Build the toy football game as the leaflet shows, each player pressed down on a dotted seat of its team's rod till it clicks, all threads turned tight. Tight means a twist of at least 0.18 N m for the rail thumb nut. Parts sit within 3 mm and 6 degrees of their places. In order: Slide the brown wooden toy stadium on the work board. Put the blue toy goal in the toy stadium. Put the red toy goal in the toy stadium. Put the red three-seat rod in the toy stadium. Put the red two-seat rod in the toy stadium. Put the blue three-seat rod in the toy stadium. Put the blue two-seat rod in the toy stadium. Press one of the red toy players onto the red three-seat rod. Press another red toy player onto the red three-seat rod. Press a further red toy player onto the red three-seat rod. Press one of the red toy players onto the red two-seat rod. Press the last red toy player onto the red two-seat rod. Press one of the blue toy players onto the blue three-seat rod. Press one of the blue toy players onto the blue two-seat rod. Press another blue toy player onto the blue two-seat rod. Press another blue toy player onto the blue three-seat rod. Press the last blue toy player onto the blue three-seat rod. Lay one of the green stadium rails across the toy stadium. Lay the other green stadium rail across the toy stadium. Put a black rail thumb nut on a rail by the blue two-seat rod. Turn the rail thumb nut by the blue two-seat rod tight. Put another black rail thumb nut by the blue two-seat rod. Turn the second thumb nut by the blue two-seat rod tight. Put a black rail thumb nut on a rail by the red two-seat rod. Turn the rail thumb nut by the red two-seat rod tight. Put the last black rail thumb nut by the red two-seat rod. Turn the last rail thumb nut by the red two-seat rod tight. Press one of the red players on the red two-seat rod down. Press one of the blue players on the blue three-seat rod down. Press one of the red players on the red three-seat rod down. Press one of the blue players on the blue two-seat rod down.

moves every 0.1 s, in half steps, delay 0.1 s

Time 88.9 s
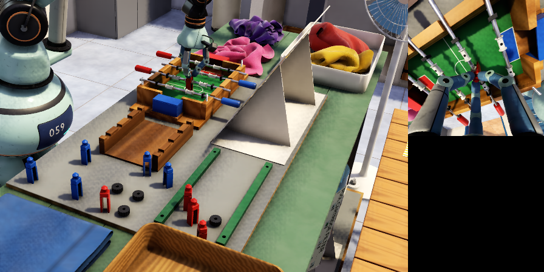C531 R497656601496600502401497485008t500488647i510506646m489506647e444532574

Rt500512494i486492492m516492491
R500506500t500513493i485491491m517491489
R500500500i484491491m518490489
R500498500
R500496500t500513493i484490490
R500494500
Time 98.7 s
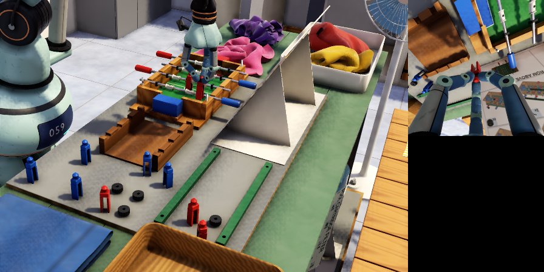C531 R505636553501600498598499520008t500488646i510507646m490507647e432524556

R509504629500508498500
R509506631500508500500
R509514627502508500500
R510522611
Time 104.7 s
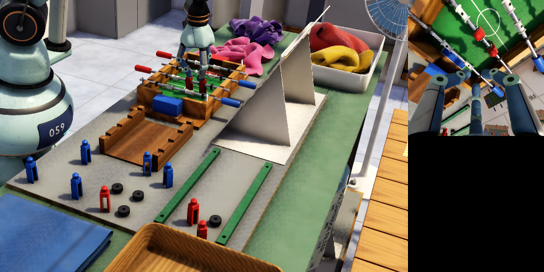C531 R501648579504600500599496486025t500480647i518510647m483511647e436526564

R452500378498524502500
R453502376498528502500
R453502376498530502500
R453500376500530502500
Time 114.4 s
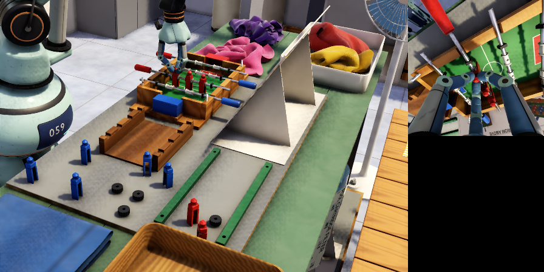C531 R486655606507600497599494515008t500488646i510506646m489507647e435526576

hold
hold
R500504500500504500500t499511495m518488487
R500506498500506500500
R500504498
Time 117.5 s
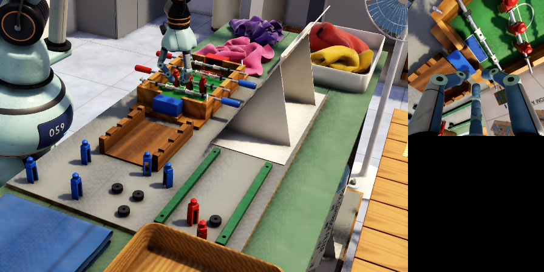C531 R490648565504600498600496501025t500480646i517510646m482511647e428522559

R515500373498516502500
R513502375498514502500
R513502373500514502500
R513500371500516502500
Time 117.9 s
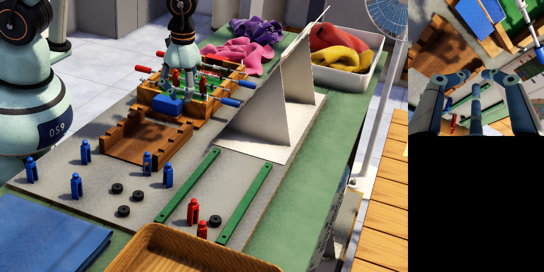C531 R493648541503600498600497491025t500480646i517510646m482511647e430523553

R515500373498516502500
R515500373498516502500
R513502373500514502500
R513502373500514502500
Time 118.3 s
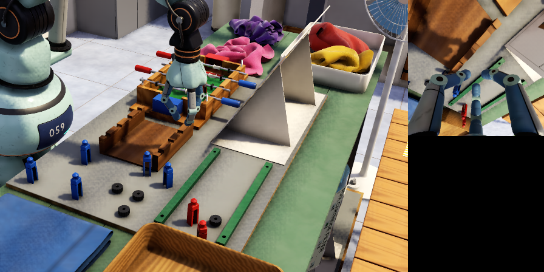C531 R496647513501600499598499480025t500480646i517510646m482511647e435528543

R515502373500514500500
R515502375500514500500
R513504373500512502500
R513508373498510502500
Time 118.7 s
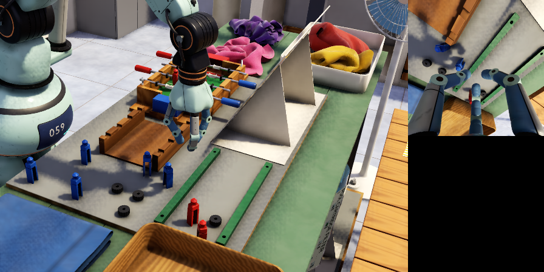C531 R499648486500600500595500470025t500480646i517510646m482511647e441537530

R513514379498510500500
R512522391500508500500
R509532424500506500500
R507538456
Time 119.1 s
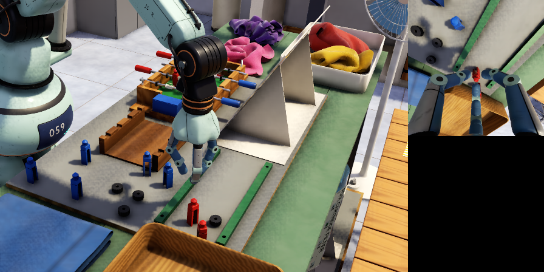C531 R502652458499600501593502462025t500480646i517510646m482511647e447554513

R503524482
R500508496
hold
hold
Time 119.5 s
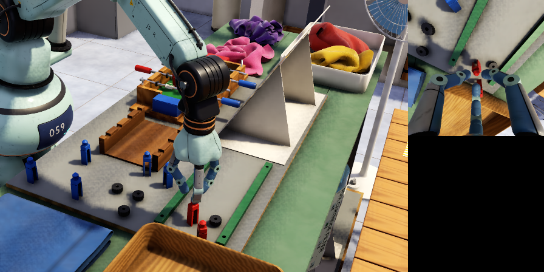C531 R502656454499600501592501462025t500480646i517510646m482511647e448557511

R502512500
R502524500498498500500
R502528500
R502524502
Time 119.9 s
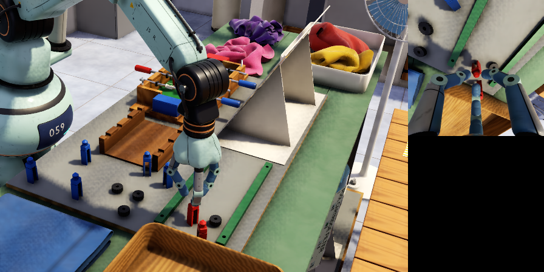C531 R502658454499600500593501462025t500480646i517510646m482511647e448558511

R500514502
hold
hold
R500500500t500505500i496497500m504497500
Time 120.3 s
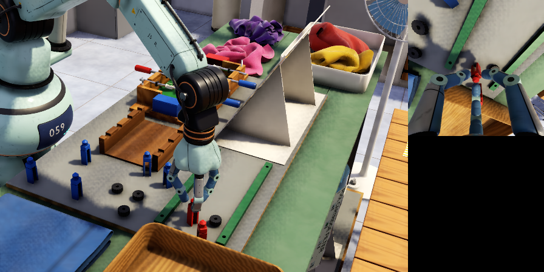C531 R502661454499600500593501463025t500480646i517510646m482511647e449559510

hold
Rm504497500
Rt500505500i496498500m505497500
Ri496498500m505498500
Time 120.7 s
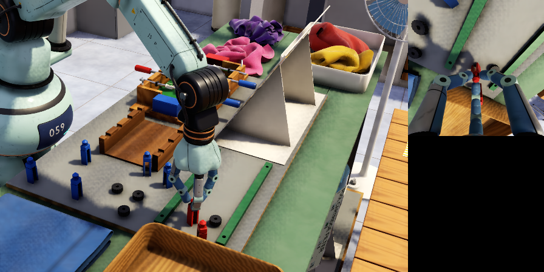C531 R502662454499600500593501463015t500485646i514508646m486508647e449559510

Rt500505500i496498500m505498500
Rt500501500i499499500m502499499
Rt500505497i493496496m508495495
Rt500510494i487492492m514492491
Rt500513492i483491489m517490489
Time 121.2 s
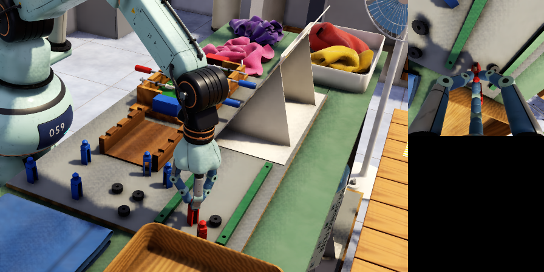C531 R502661454499600500593501463011t500487647i512507647m488507647e449559510

Ri484491490
Rt500512494
Ri486491491
hold
hold
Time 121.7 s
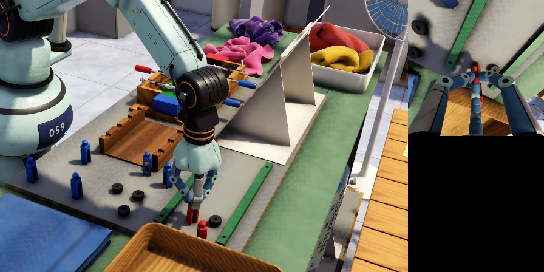C531 R502662454499600500593501463008t500489646i510506646m488506647e449559510

R500478500
R500452504
R501424518500496498500
R503408540500494498500
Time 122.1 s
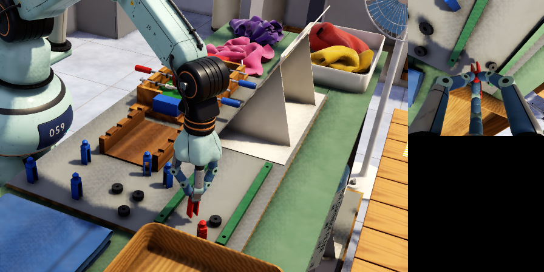C531 R502655455499600500593501463008t500489646i510506646m489506647e448557512

R507414573498494500500
R509434601500492500500
R512456619500490500500
R513474627500490500500
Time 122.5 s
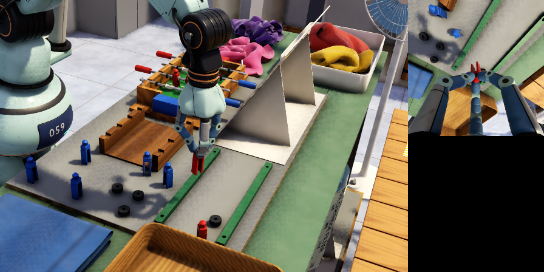C531 R504638472501600499595499468008t500489646i510506646m489506647e443543523

R513490631500490500500
R513496633500488500500
R513500631500488500500
R513500631500488500500
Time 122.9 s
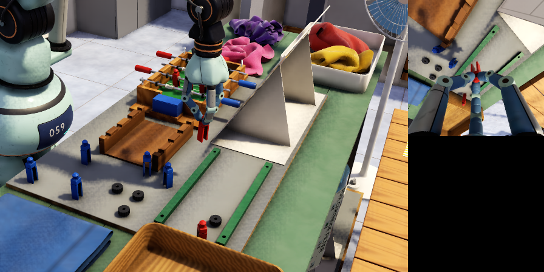C531 R507636501501600497597498476008t500489646i510506646m489506647e439532538

R511500629500488500500
R513500631502486498500
R511500629502486498500
R513500631500486498500
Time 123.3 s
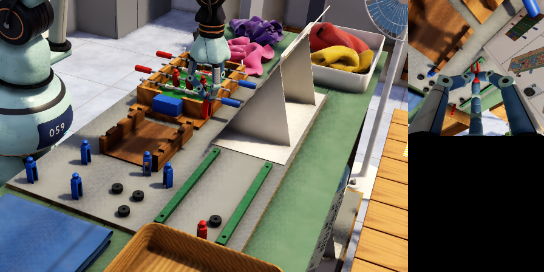C531 R510636533502600497599497487008t500489646i510506646m489506647e436527551

R513500631500486498500
R513500631502488498500
R513500631502488498500
R513502631500488500500
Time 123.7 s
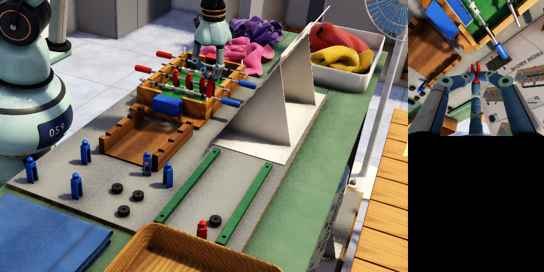C531 R512636558504600496600496496008t500489646i510506646m489506647e436526557

R515500629500488500500t500511494m518490488
R515500631502488498500
R513502629502488498500
R513500631500488498500
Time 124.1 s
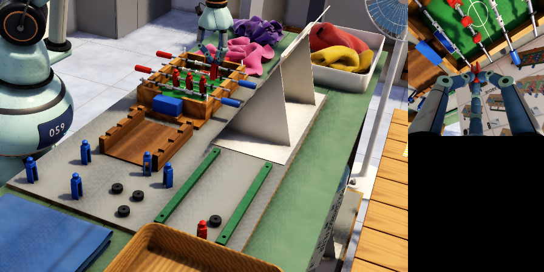C531 R515636586505600496600495505008t500489646i510506646m489506647e439528567

R513502631500490498500
R513506631502490498500
R511514625502492498500
R512522615502494500500
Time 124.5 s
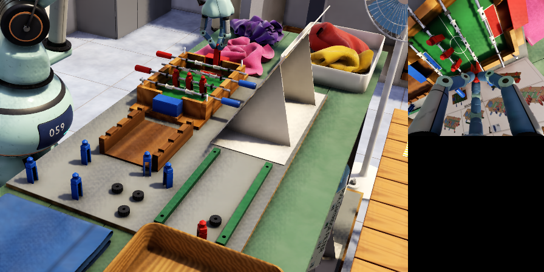C531 R517637614506600496599494512008t500489646i510506646m489506647e444533579

R508534581502496500500
R505540542
R503526516502498498500
hold
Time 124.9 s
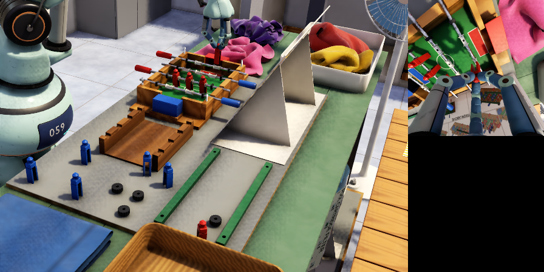C531 R519644630506600496599494515008t500489646i510506646m489506647e450540589

hold
hold
R500504498
R502508498
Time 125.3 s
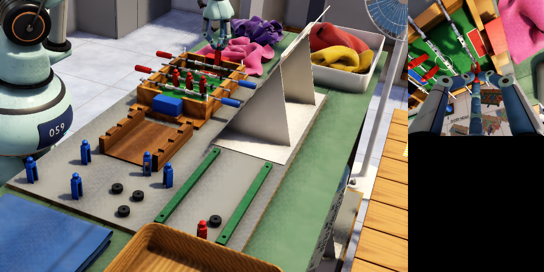C531 R519644630507600497599494515008t500489646i510506646m489506647e450540589

R502512498498498502500
R500518500
R500526500500500500500
R500530500
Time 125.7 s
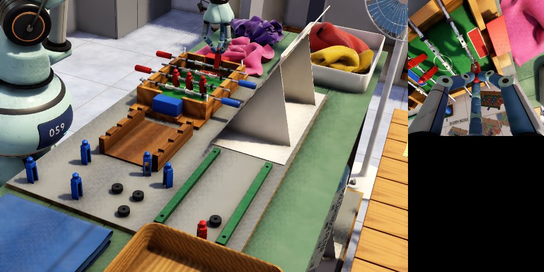C531 R519648630506600496599495516008t500489646i510506646m489506647e451542590

R500530500
R500530500
R500526500
R500520500
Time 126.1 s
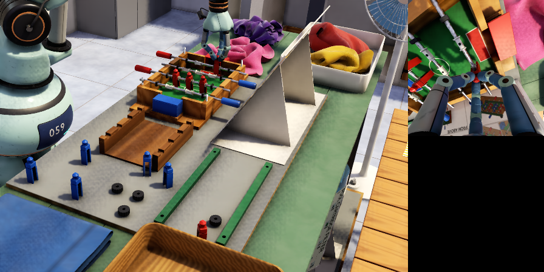C531 R519654630506600496599494516008t500489646i510506646m489506647e453544591

R500516500
R500514500
R498512500
hold
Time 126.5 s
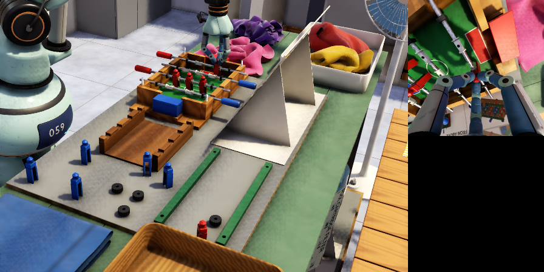C531 R519656630507600497599494516008t500489646i510506646m489507647e454545591

R498504500
R500500500t499510495i486493492m517489489
R500496500
R498494500
hold
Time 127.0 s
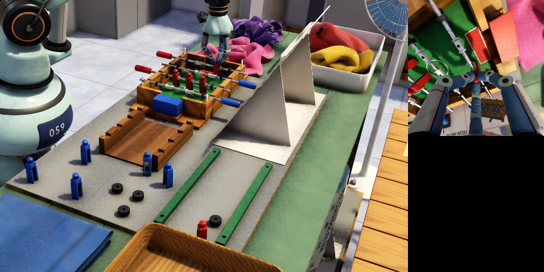C531 R519656630506600496599494516008t500489646i510506646m489507647e454545591

R500498500
hold
Rt499511495m518489488
hold
R500504500500504500500
R500506500500506500500
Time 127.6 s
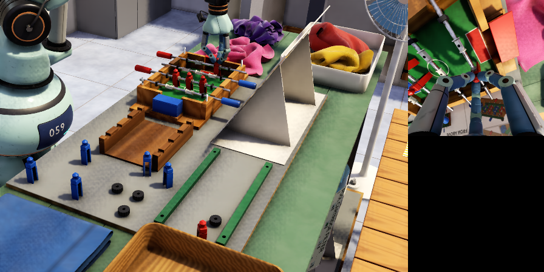C531 R519656630506600496599494516008t500489646i510506646m489507647e454545591

hold
R500502500500502500500
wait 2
Rt500505497i492497496m509494494
Rt500499500i499500500m500499500
Rt500498500i502501500m498501500
Rt500496500i504502500m496502500
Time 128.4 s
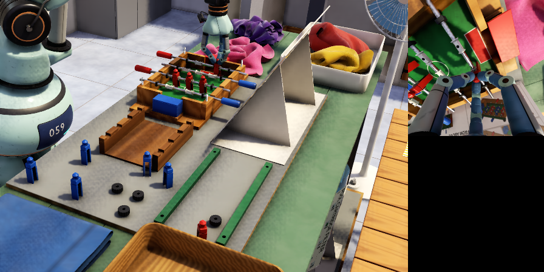C531 R519656630506600496599494513009t500488646i511506646m488507647e454545592

Rt500496500i504502500m496502500
Rm497502500
Rt500497500
Ri501501500
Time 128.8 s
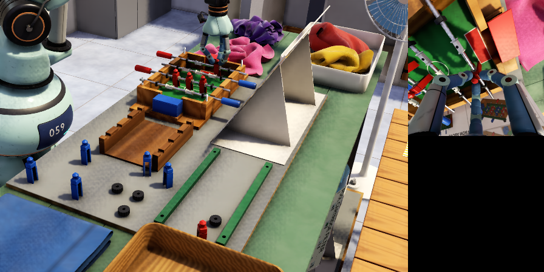C531 R519656630506600496599494513018t500484646i515508646m484509647e454545592

hold
hold
hold
R498474498t500498501i502501501m499500500
R499452490500502500500
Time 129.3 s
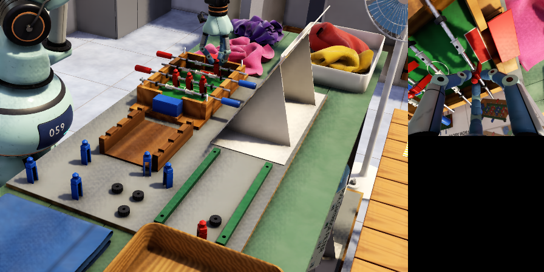C531 R519656629506600496599494513021t500482646i516509646m484510647e454545592

R496458450500512500500
R495478407500522502500t500499500
R494490383500530502500
R493494375500534502500
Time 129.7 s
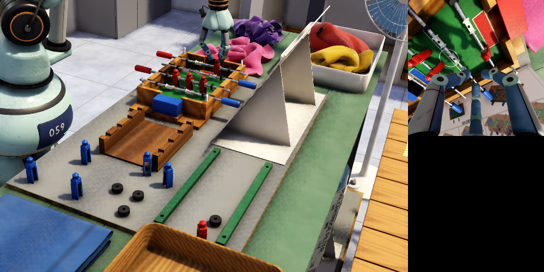C531 R518648616506600496600494502024t500480647i517510647m483510647e451539585

R493496373500538500500
R493498375500542500500
R493500375500546502500
R493500375500548502500
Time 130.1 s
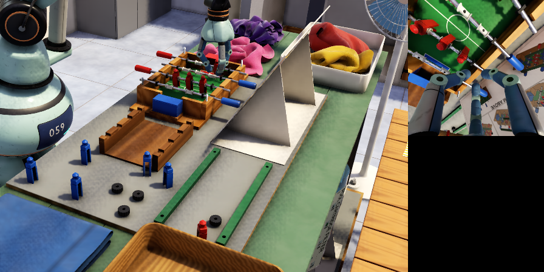C531 R516648588504600495596495472024t500480647i517510647m483510647e447534572

R493500373500550502500
R491500375500552502500
R493500375500554500500
R493500375500556500500
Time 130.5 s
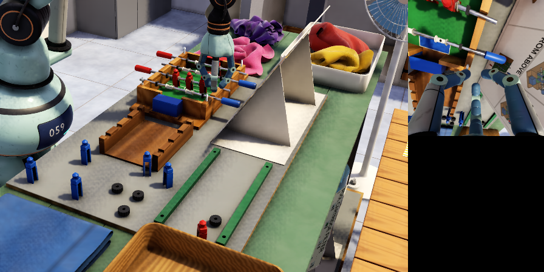C531 R515648561501600496578497438024t500480647i517510647m483510647e445532561

R493500375500556500500
R493500375500556500500
R493500375500556500500
R491500375500558500500
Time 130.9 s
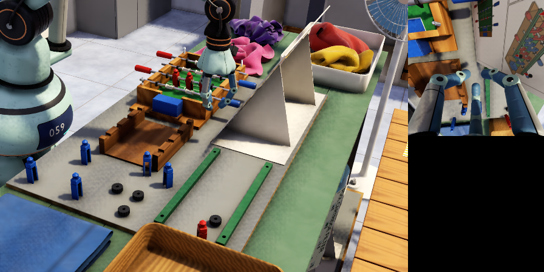C531 R513648534499600497546498411024t500480647i517510647m483510647e444533551

R493500373500558500500
R493500375500556500500
R493500373500554500500
R493500373500554500500
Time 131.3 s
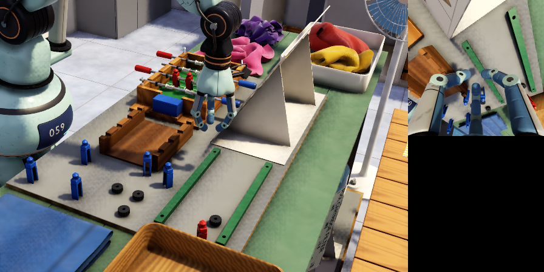C531 R511648507498600499504499400024t500480647i517510647m483510647e446537540

R491500373498552500500
R491500375498550498500
R493500375500548498500
R493502373500546498500
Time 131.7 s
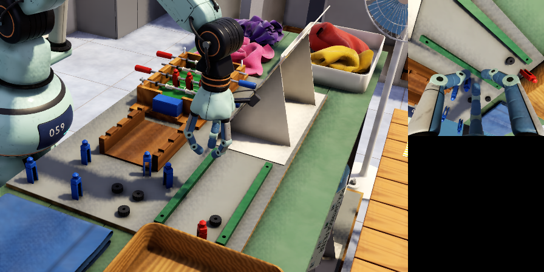C531 R509648479498600500465499406024t500480647i517510647m483510647e448544527

R493504375498542500500
R491506375498538500500
R492514381498532498500
R494522391498528498500
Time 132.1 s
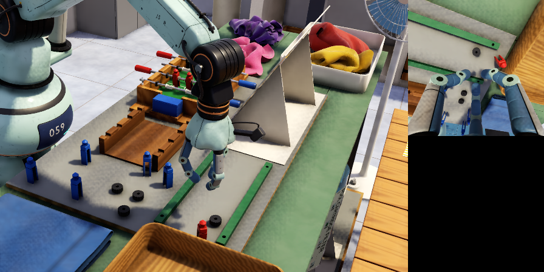C531 R508649452499600501439500421024t500480647i517510647m483510647e449558512

R496532421498520500500
R499536456498512500500
R501524482
hold
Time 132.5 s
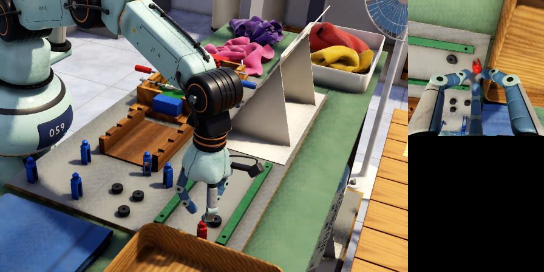C531 R507655437499600501429500430024t500480647i517510647m483510647e450575501

hold
R500500502500500500500
R500502502
R502514500
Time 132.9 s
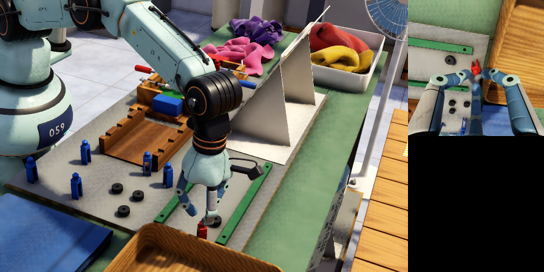C531 R507656437499600500429500430024t500480647i517510647m483510647e451576501

R502526500500502500500
R500530500
R500526500
R500514500
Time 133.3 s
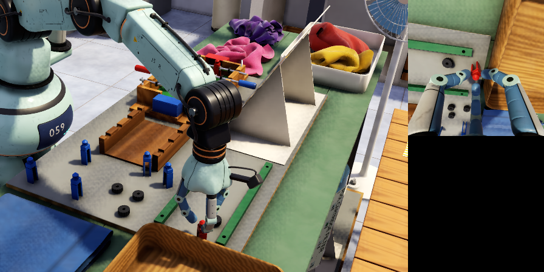C531 R507661437499600500428500431024t500480647i517510647m483510647e451578501

hold
hold
Rt500505500i495497500m505497500
hold
Rt500505500i495497500m505497500
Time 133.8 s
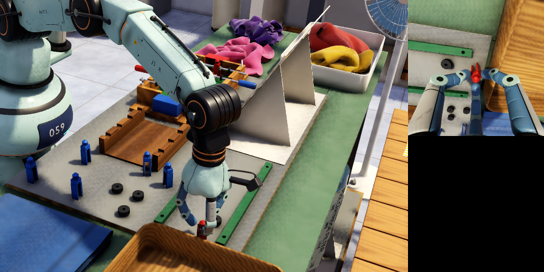C531 R507662437499600500428500430022t500481647i517509647m484509647e451579500

Rt500505500i494497500m506497500
Rt500505500i494497500
Rt500502499i496498498m504498498
Rt500505496i492495494m509495494
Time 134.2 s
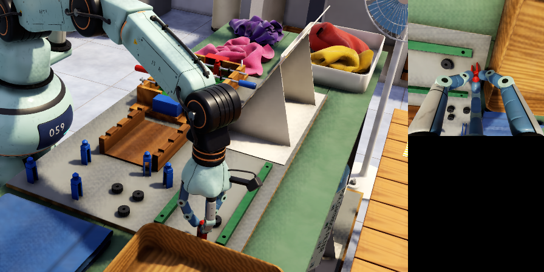C531 R507662437499600500428500430012t500486647i512507648m488507648e451579500

hold
Rt500506497
Rt500507497i492496495
Ri491495495m509495495
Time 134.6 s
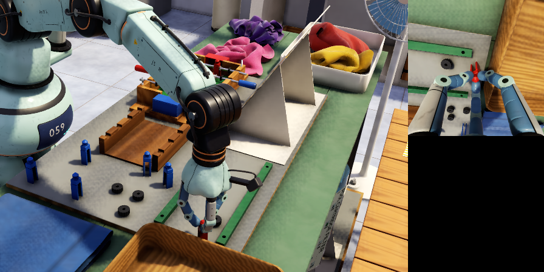C531 R507662437499600500428500430010t500486646i511506646m489506647e451579500

Rt500508497i490494495m510494494
Rt500509496i489494494m511493493
hold
hold
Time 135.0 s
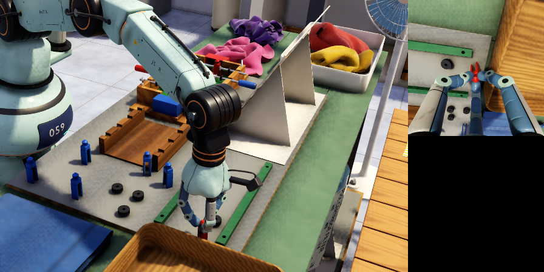C531 R507662437499600500428500430009t500487646i510506646m489506647e451579500

R500480502500498498500
R500454504500496498500
R499426516500490500500m512492493
R499412536500482502500
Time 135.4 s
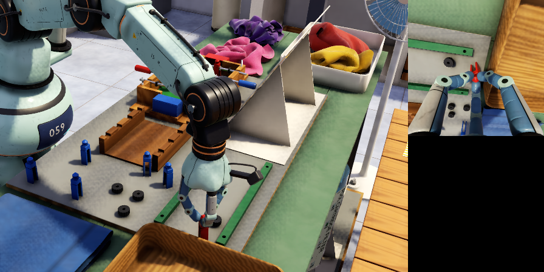C531 R507657438500600500429500429008t500487646i509506646m489506647e450575501

R499416568500474502500t500510495i490493494m513491492
R499430596500468502500i489493494m514491491
R498450616500464502500t500511494i488492493m515490490
R497470624500462502500t500512494i487491492m516490489
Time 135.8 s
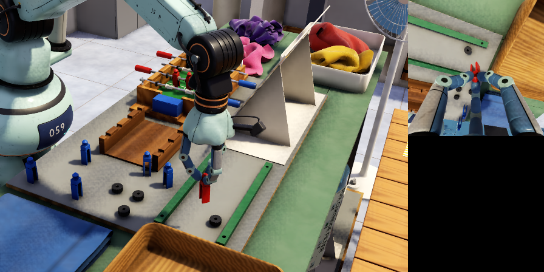C531 R507640451499600499443499418008t500487646i509506646m489506647e448556512

R499486628500458500500
R499496628500456500500m517489489
R499500630500454502500
R499500630500452502500
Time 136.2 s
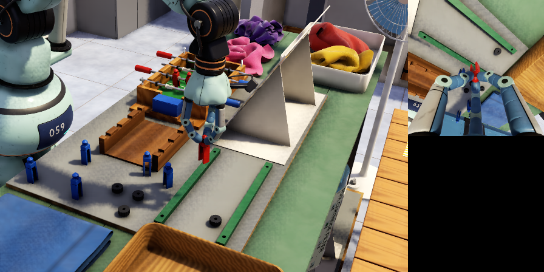C531 R506636478500600498471498404008t500487646i509506646m489506647e443539528

R499500630502450502500
R497500630502450502500
R497500628500448500500
R499500630500446500500
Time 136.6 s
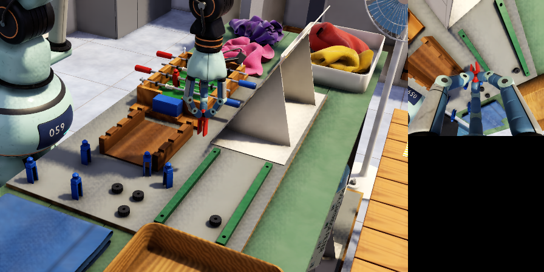C531 R506636506499600497507497400008t500487646i509506646m489506647e438530542

R499500626500448500500
R499500628500448500500
R499500630500446500500
R499500628502446500500
